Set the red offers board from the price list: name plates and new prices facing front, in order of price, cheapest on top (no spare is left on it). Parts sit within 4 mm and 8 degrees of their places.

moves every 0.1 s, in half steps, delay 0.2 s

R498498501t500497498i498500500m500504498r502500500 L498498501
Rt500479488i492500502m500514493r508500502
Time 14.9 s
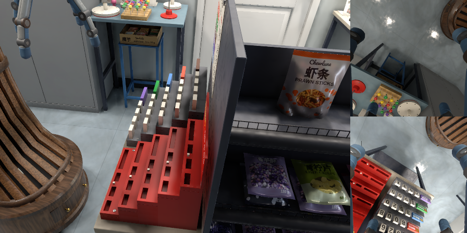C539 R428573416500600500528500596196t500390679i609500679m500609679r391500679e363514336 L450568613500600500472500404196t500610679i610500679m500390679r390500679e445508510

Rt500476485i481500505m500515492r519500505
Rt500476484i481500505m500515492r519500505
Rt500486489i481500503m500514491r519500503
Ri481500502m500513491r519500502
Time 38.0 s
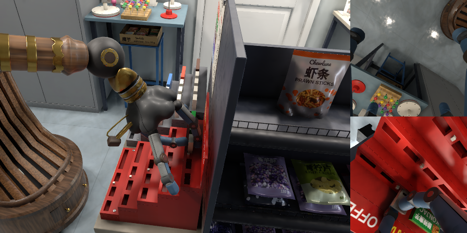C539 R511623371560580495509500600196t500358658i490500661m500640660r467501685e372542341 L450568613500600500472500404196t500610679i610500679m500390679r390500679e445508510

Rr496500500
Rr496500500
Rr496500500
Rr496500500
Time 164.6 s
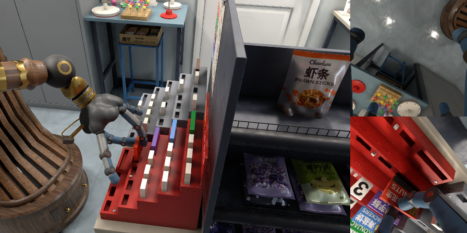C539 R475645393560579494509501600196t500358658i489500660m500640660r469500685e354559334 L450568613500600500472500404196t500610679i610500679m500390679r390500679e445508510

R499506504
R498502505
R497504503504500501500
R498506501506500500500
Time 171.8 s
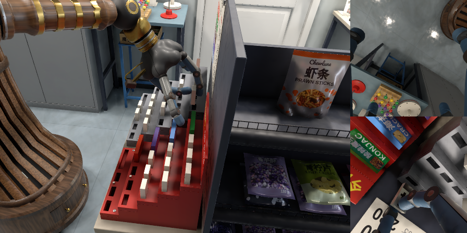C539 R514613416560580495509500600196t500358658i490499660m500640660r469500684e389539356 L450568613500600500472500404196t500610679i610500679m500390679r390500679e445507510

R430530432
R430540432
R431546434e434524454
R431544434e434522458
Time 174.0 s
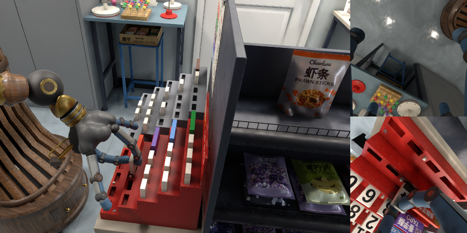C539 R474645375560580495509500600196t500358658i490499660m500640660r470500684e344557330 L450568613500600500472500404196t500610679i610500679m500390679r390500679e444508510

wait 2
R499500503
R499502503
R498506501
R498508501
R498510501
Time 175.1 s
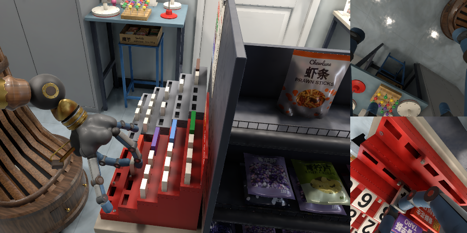C539 R474649375560580495509500600196t500358658i490499660m500640660r470500684e345558330 L450568613500600500472500404196t500610679i610500679m500390679r390500679e445508510

R498500501
hold
Ri500501502
Ri499502501r496500500
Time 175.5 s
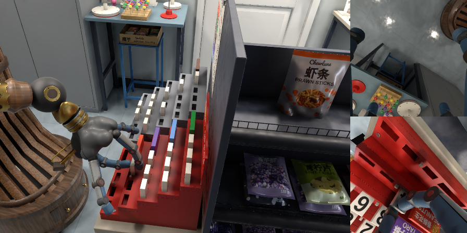C539 R474650375560580495509500600196t500358658i490499659m500640660r470500684e345559331 L450568613500600500472500404196t500610679i610500679m500390679r390500679e444508510

Ri499503501
Ri500503502r496499500
Ri501501502r496499500
Ri502499501r496500500
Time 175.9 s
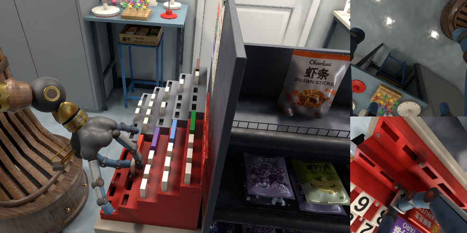C539 R474650375560580495509500600196t500358658i489501660m500640660r467501684e345559331 L450568613500600500472500404196t500610679i610500679m500390679r390500679e444508510

Ri501498499r496500500
Rr496500500
Rr496500499
Rr496500500
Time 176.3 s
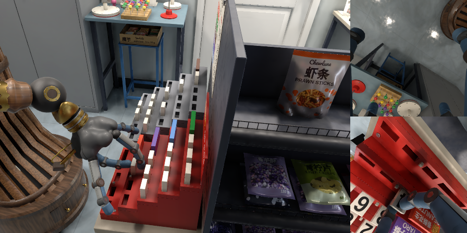C539 R474650375560580495509500600196t500358658i490501661m500640660r462500684e345559331 L450568613500600500472500404196t500610679i610500679m500390679r390500679e444508510

Rr496500499
Rr496500499
Rr496500499
Rr496500499
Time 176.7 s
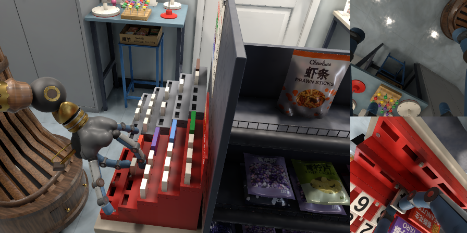C539 R474650375560580495509500600196t500358658i490500660m500640660r457500683e345559331 L450568613500600500472500404196t500610679i610500679m500390679r390500679e444508510

R498496501r496500499
R494488502r496500499
R492476503r497500499
R491460503r499500499
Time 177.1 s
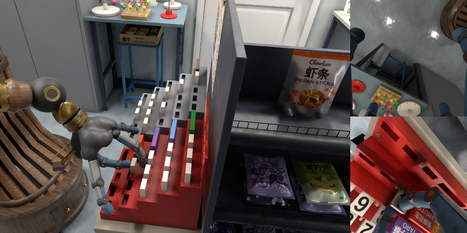C539 R474650375560580495509500600196t500358658i490500660m500640660r453500682e345559330 L450568613500600500472500404196t500610679i610500679m500390679r390500679e444508510

R491448505r502500499
R494446530r503500498
R498454558
R503474584r502500499
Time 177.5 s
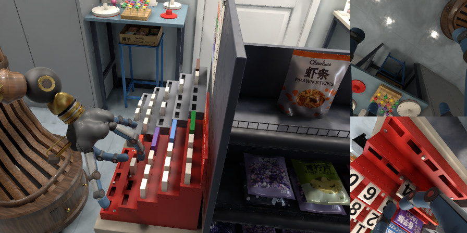C539 R473641376560580495509500600196t500358658i490500660m500640660r452500681e344554329 L450568613500600500472500404196t500610679i610500679m500390679r390500679e445508510

R508490597e560516529
R508500604e566520535
R508500604
R507500602
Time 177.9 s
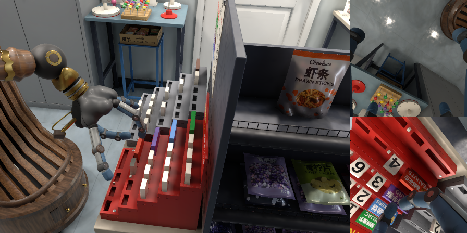C539 R474636394560580495509500600196t500358658i490500660m500640660r454500679e355556334 L450568613500600500472500404196t500610679i610500679m500390679r390500679e444508510

R507498602
R507498602
R505500602e569518556
R507500602
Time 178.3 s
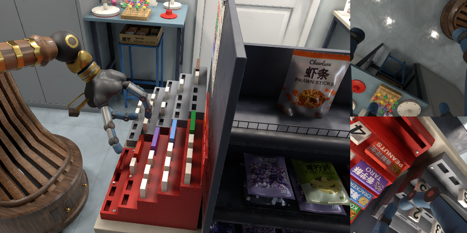C539 R476636416560580495509500600196t500358658i490500660m500640660r455500679e368562343 L450568613500600500472500404196t500610679i610500679m500390679r390500679e445508510

R508504597
R507524578
R507542555
R506550528e516528532
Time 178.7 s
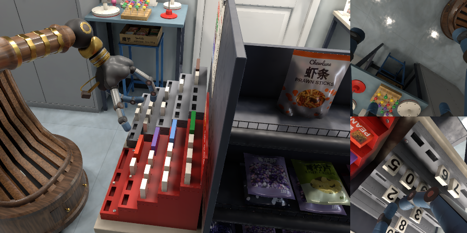C539 R478638438560580495509500600196t500358658i490500660m500640660r455500679e381567356 L450568613500600500472500404196t500610679i610500679m500390679r390500679e444508510

R505548507e504522518
R506536498
R503524497
R501510497
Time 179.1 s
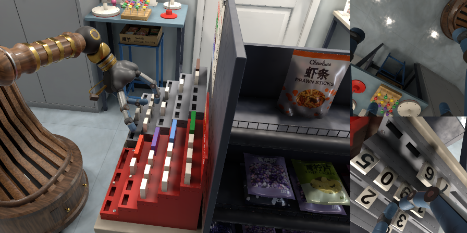C539 R480647443560580494509500600196t500358658i490500660m500640660r455500679e383571360 L450568613500600500472500404196t500610679i610500679m500390679r390500679e445508510

hold
hold
hold
hold
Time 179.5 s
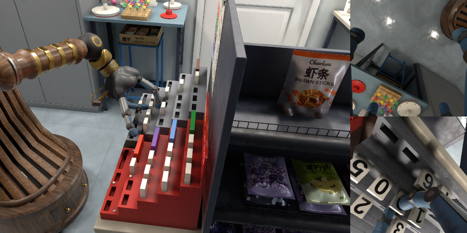C539 R480651443560580495509500600196t500358658i490500660m500640660r455500679e382573361 L450568613500600500472500404196t500610679i610500679m500390679r390500679e445508510

hold
R497498499
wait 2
Rr504500501
hold
Rr504500501
Rr504500501
Rr504500501
Rr504500501
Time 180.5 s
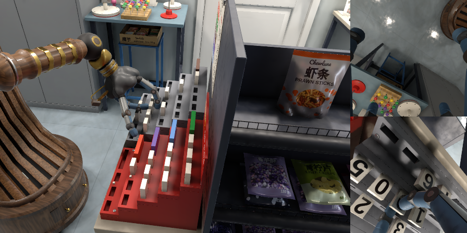C539 R480651443560580495509500600196t500358658i490500660m500640660r458500680e382573361 L450568613500600500472500404196t500610679i610500679m500390679r390500679e445508510

Rr504500501
Rr504500501
Rr504500500
Rr504500500
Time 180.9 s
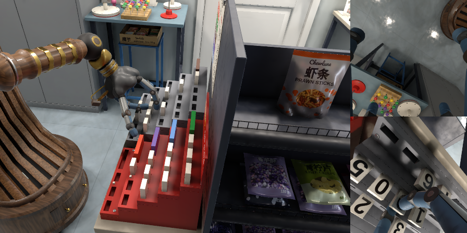C539 R480651443560580495509500600196t500358658i490500660m500640660r463500682e382573361 L450568613500600500472500404196t500610679i610500679m500390679r390500679e445508510

Rr504500500
Rr504500500
R497496499r504500500
R497488499i499499500r504500500
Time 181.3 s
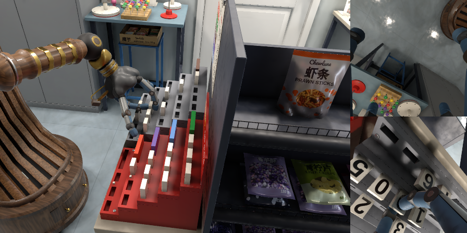C539 R480651443560580495509500600196t500358658i490500660m500640660r467500683e382573361 L450568613500600500472500404196t500610679i610500679m500390679r390500679e445508510

R497478499r504500500
R496462499i498499499r504500500
R493448498i497499497
R489434493i496500496r505501499e505462485
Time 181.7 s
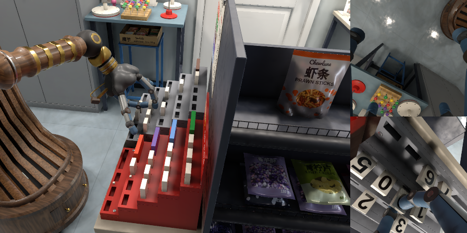C539 R480646443560580495509500600196t500358658i491500662m500640660r469500684e383571360 L450568613500600500472500404196t500610679i610500679m500390679r390500679e445508510

R486428480i496500496r506501499
R485446446
R485472412
R486490392e438478440
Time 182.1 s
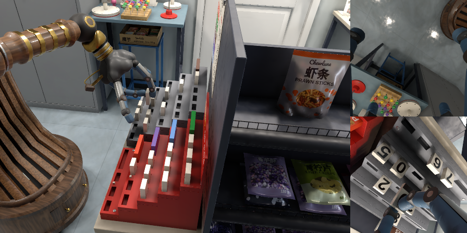C539 R478633437560580495509500600196t500358658i489500660m500640660r469501685e380563353 L450568613500600500472500404196t500610679i610500679m500390679r390500679e445508510

R487498390e434476441
R488500392e434478447
R489498393e434482454
R489498393e436478458
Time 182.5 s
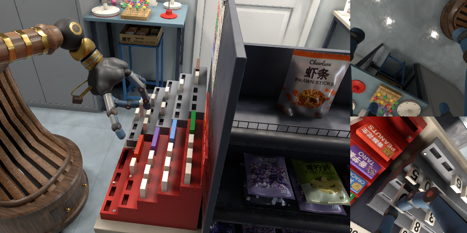C539 R475632414560580495509500600196t500358658i489500659m500640660r469501685e365558340 L450568613500600500472500404196t500610679i610500679m500390679r390500679e445508510

R489498393e439476462
R488498392e441476466
R488498392e445476471
R487498394e448472474
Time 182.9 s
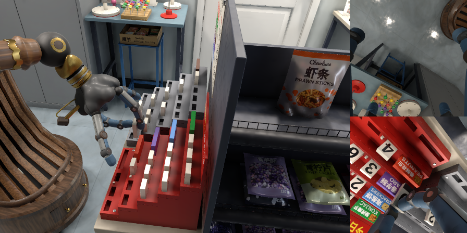C539 R473632390560580495509500600196t500358658i489500659m500640660r469501685e350553331 L450568613500600500472500404196t500610679i610500679m500390679r390500679e445508510

R489500395
R492514409
R497530429
R505544460
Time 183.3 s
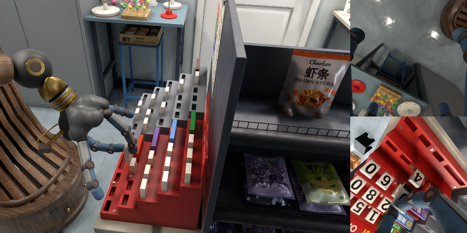C539 R471633368560580495509500600196t500358658i489500659m500640660r469501685e339548326 L450568613500600500472500404196t500610679i610500679m500390679r390500679e445508510

R508548486
R507540502
R501526504
R497512503
